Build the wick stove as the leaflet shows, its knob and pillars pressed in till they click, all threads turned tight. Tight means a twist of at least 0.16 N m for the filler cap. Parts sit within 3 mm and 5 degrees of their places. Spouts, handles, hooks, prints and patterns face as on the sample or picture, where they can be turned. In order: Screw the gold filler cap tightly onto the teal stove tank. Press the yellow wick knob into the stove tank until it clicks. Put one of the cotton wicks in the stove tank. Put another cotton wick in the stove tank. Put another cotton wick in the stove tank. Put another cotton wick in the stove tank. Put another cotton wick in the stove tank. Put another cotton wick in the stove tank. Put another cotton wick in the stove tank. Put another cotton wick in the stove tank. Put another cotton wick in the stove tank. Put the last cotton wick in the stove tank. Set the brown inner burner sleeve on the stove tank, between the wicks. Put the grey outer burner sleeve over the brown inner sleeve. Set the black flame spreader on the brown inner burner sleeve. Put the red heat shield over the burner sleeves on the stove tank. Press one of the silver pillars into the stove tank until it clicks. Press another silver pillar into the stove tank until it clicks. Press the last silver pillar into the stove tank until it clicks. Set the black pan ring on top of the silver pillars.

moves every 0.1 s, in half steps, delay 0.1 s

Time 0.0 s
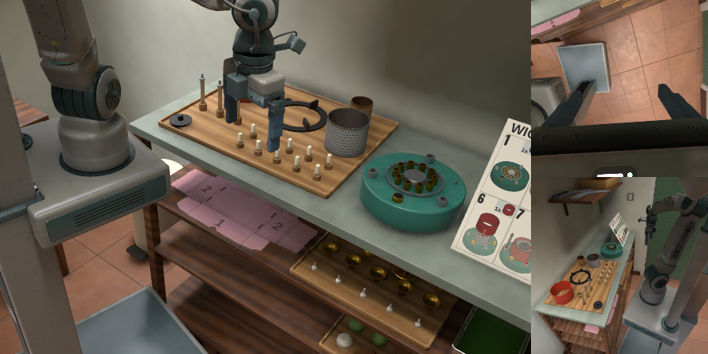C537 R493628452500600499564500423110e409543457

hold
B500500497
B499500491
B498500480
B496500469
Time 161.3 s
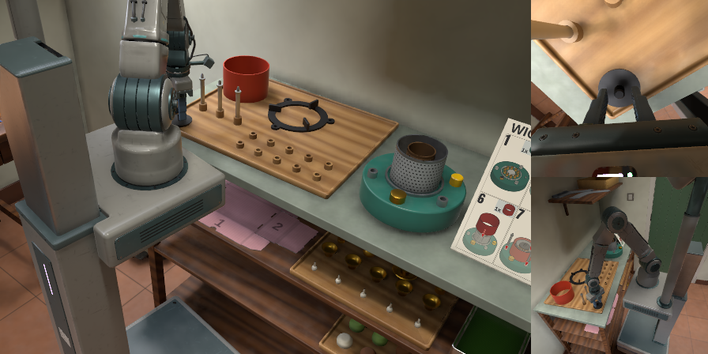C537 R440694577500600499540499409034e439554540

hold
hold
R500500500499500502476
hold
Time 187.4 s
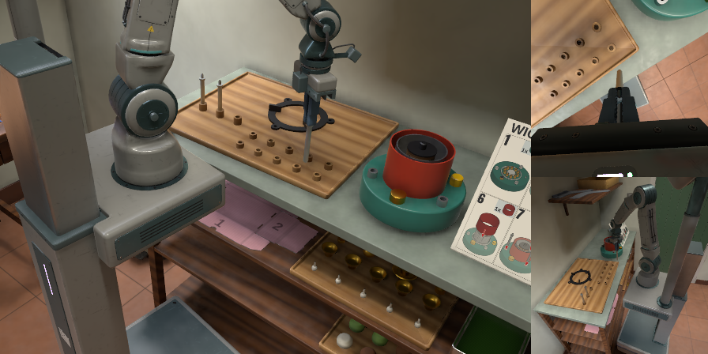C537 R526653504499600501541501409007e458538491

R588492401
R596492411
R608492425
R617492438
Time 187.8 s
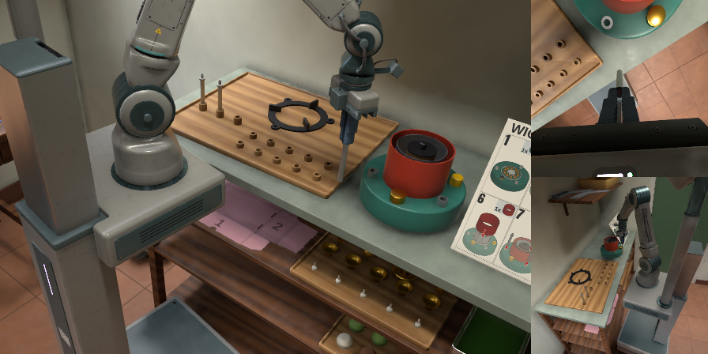C537 R546652484499600501541501409007e470542491

R625494456
R630494471498502499500
R632492486
R630494497
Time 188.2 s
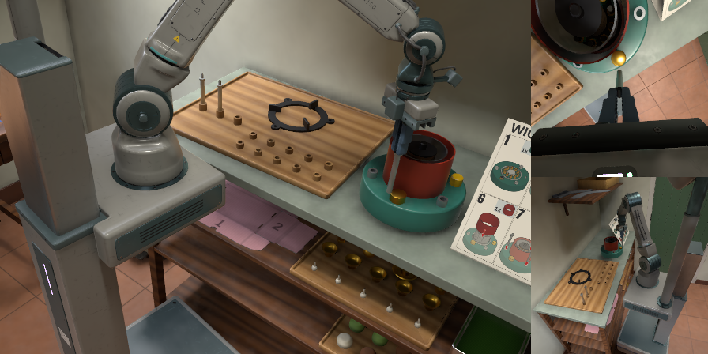C537 R572651475499600501540501408007e491552490

R619498504
R604504507
R571508506
R540512503501500498500
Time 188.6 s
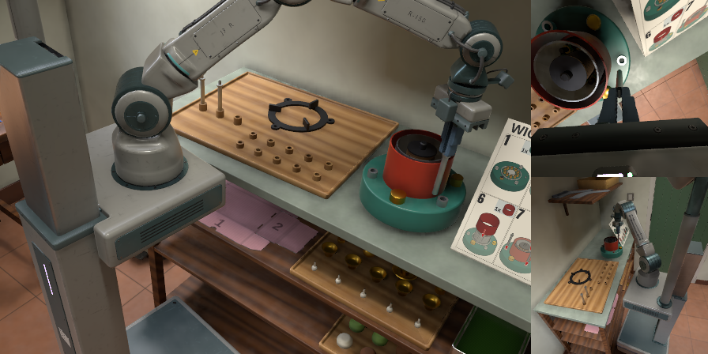C537 R595651476499600501540501408007e509568489

R516506500
hold
hold
hold
hold
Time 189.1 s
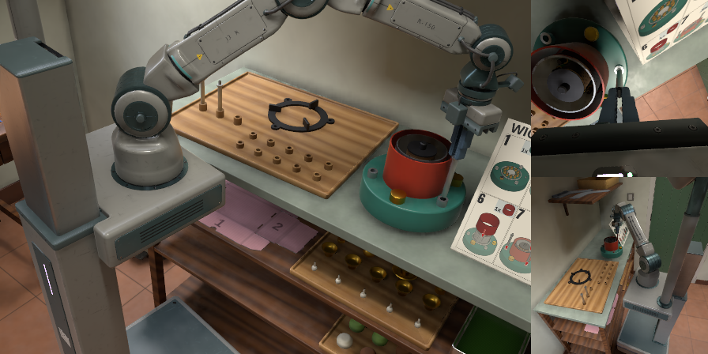C537 R599653476499600501540501408007e513573488

hold
R499500502
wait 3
R500502500
R502506501
R502510501
R500512500
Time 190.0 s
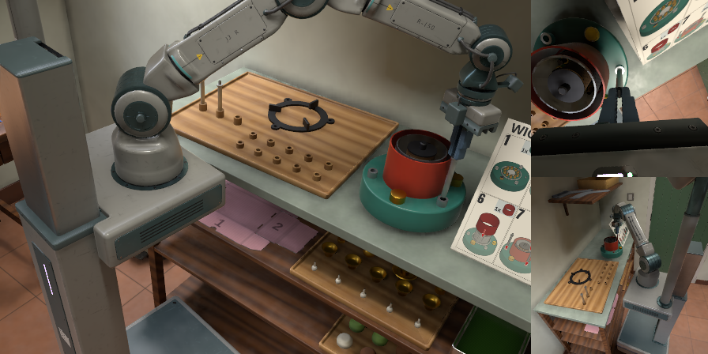C537 R599653476499600501540501408007e513573489

R500512500
R500512500
R500512500
R500512500
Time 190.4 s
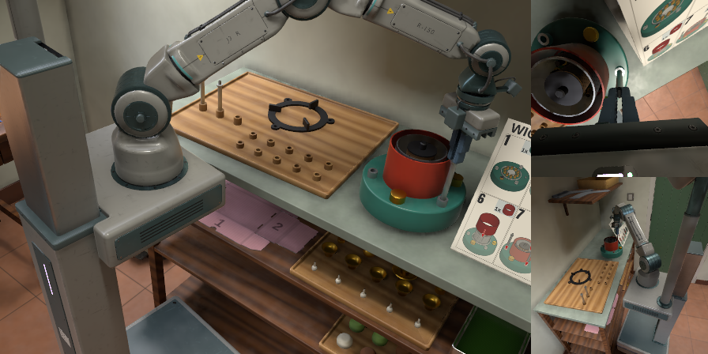C537 R599656476499600501540501408007e514574489

R500510500
R500510500
R500510500
R500512500
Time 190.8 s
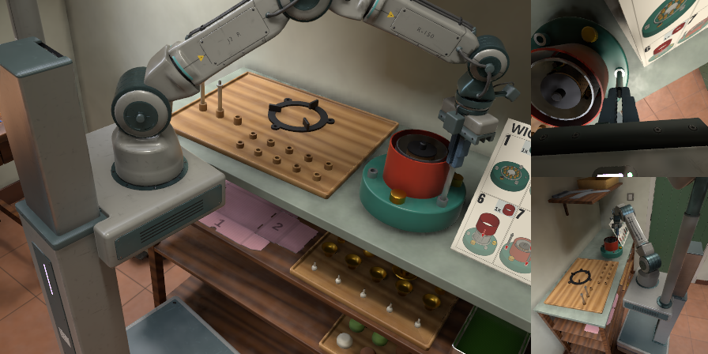C537 R599658476499600501540501408007e514575489

R500516500
R500522500500500500500
R500526500
R499528502
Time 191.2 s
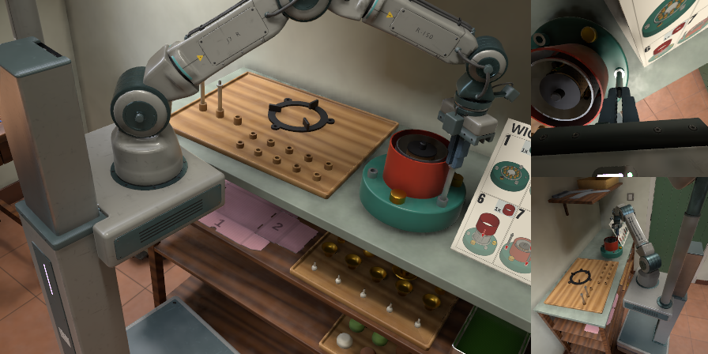C537 R599658476500600501540501408007e514574489

hold
hold
R500512500
R500500500
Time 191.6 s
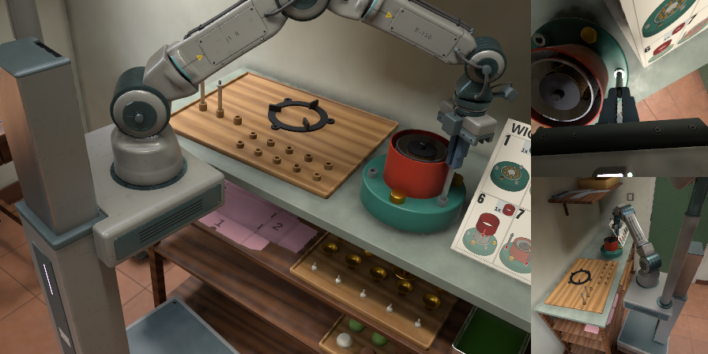C537 R599659476501600501540501408007e514574489

R499496502
hold
hold
R500498500500500500513
R500500500
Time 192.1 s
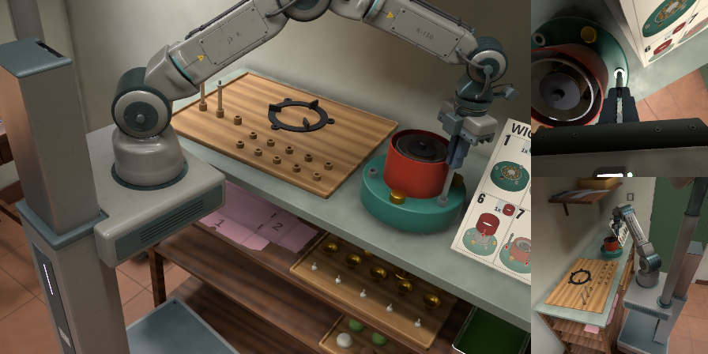C537 R599659476500600501540501408007e514574489

hold
R500498500
R498476499
R495456501
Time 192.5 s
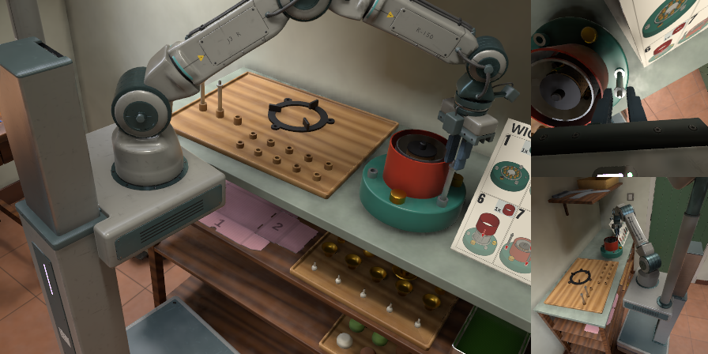C537 R599658476500600501540501408020e514574489

R483458513500502500500
R466474529
R443490552500504500500
R420498571500506500500
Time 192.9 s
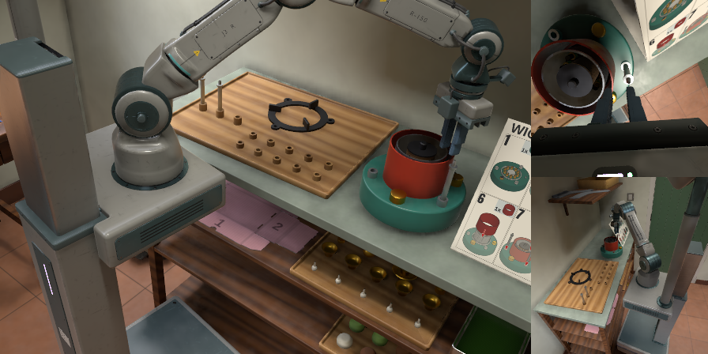C537 R594651480500600501539501408020e510569490

R404504582500508500500
R398506588500508500494
R398508588500508500500
R397510589502508501500
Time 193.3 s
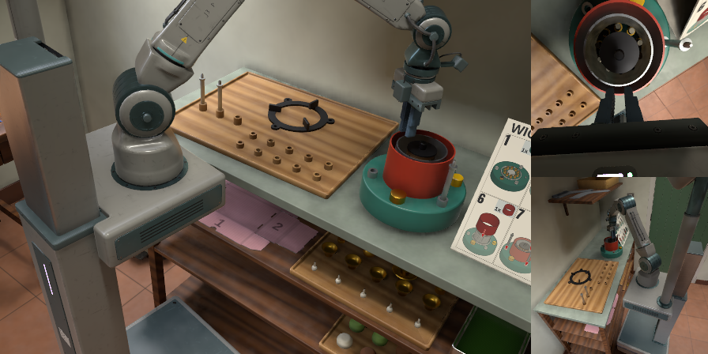C537 R574651497500600501534501406014e495556498

R397510589502510501500
R398510588502510501500
R398510588499508502500
R398510588499508502500
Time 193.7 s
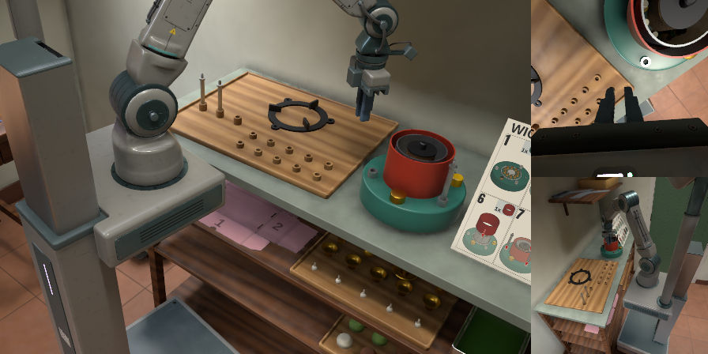C537 R552653516501600501527501404014e479547503

R398510591502508501500
R398510588502508501500
R398508588500508500500
R397508590500508500500
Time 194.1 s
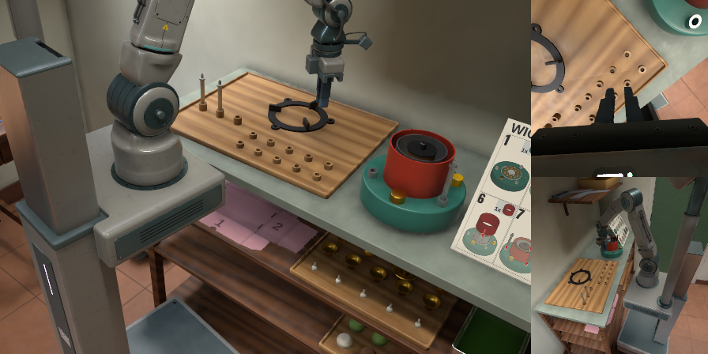C537 R531655534500600501521500402014e467543505

R397508590502508501500
R398510588501508503500
R400510589501508503500
R400510589502508501500
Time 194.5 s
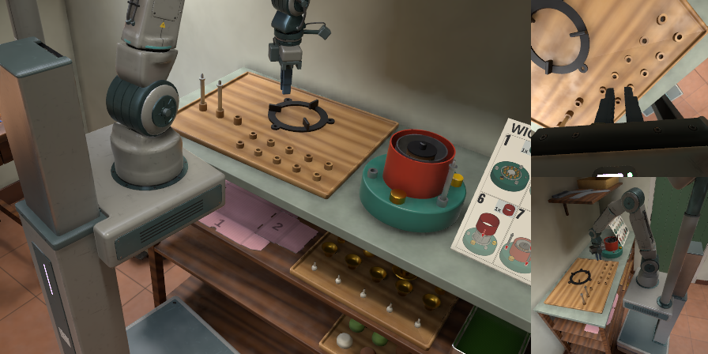C537 R509657553500600500516500401014e458541508

R398508588502510501500
R396508587500510500500
R397508590500508500500
R400510589502508501500
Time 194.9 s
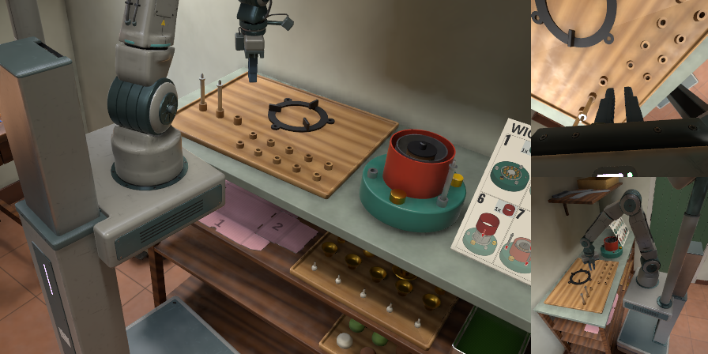C537 R488659571501600500509500400014e452541513

R407512580502508501500
R422514567501506503500
R446518547499504502500
R470516526500504500500e486510527
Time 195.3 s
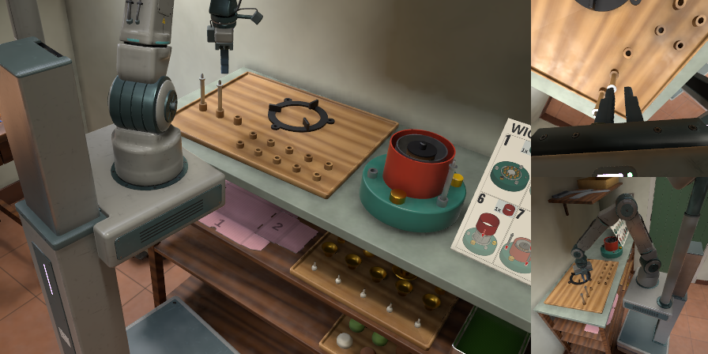C537 R469662587500600500504500400014e447544522

R488510512e490504513
Re495502504
R500500500502500501500
hold
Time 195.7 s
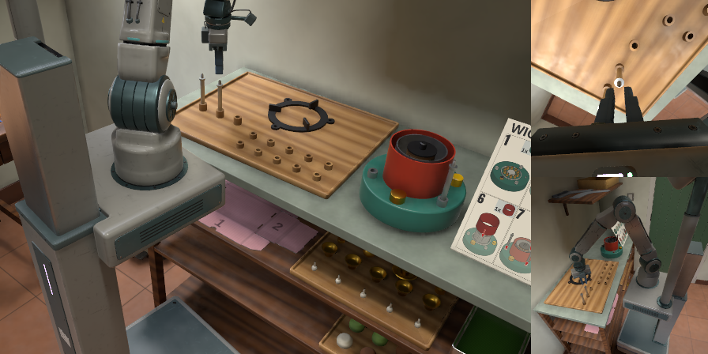C537 R467664589500600500503500400014e445546526

R501500498
hold
hold
hold
R500508500
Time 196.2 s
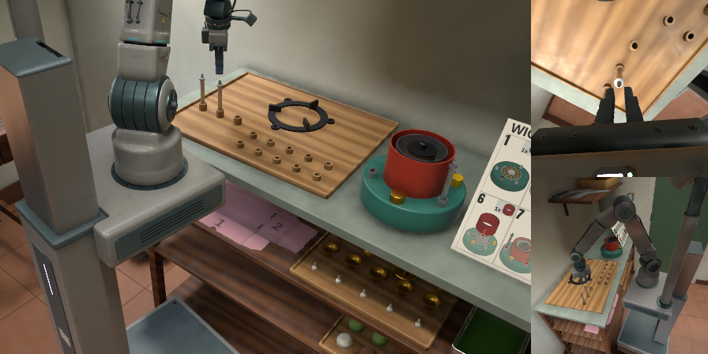C537 R467664589500600500503500400014e445546525

R502518501497500501500
R501530503
R501538503
R498534499
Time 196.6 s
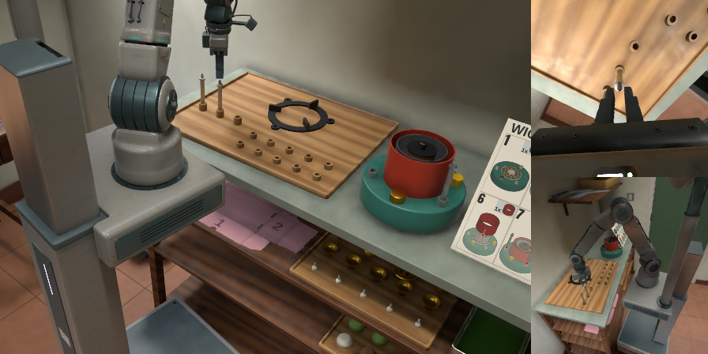C537 R467668589500600499503499400014e446547528

R500524500
R500512500
hold
hold
